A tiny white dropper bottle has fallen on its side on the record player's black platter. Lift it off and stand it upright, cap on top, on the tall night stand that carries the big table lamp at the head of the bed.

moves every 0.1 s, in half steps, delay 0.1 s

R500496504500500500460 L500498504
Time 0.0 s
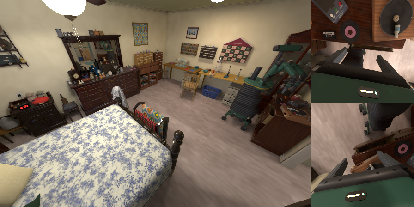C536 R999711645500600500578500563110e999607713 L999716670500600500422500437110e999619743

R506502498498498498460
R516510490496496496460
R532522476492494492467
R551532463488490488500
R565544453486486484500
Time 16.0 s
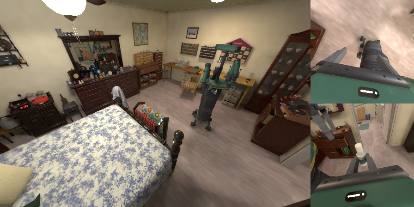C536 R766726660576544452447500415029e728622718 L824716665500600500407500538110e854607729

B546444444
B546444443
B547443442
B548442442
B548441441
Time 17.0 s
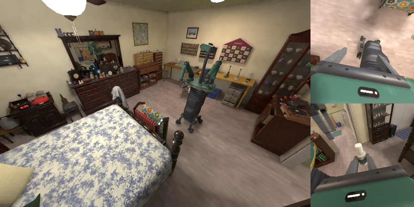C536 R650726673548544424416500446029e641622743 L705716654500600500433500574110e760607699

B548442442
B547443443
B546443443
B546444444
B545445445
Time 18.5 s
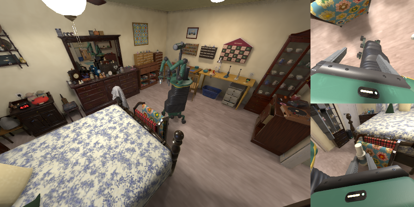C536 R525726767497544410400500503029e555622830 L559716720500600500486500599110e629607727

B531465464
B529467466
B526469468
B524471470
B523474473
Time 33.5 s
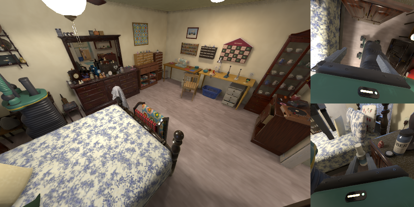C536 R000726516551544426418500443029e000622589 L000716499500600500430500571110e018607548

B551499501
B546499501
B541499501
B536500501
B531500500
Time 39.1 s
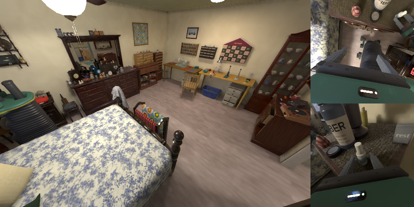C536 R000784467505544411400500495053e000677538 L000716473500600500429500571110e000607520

R497466544
R497454556
R497434556
R499420550
R499414540
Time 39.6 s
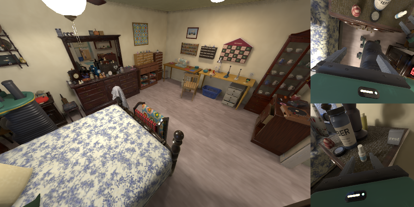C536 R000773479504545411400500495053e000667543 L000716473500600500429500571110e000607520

R500418530
R500436518
R502456510
R502478504
R502490502
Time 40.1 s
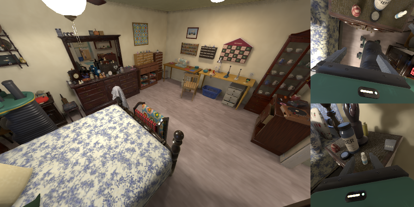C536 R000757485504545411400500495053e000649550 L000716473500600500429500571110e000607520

hold
hold
hold
hold
hold
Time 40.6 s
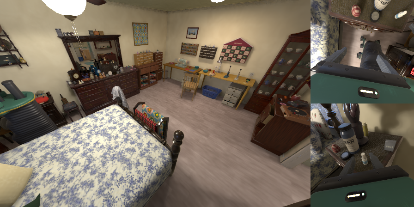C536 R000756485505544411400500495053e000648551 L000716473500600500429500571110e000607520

hold
hold
hold
hold
hold
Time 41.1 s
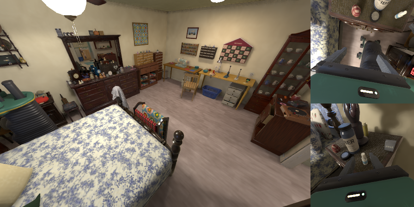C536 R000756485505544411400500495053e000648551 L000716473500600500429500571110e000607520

done
